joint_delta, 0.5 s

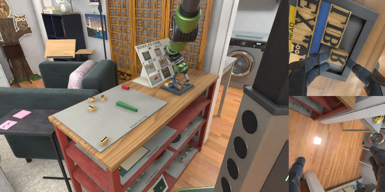R joints 18 -17 125 0 -110 0, 412 -330 221, 59 -19 -78, 75 -24 62, 126, tips 0 -75 146, 12 74 147, -12 74 147. L joints -5 28 41 35 -92 54, 550 117 43, -2 -2 -100, -57 -82 2, 31, tips 0 26 146, 12 -24 147, -12 -22 146. Torso joints 836. Base. Camera -462 428 527, 87 -7 -48, -8 -100 0

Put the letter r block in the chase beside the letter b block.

Ri500500500m500500500 L497517460501521488507t500504500i500495500m500496500 B500500500
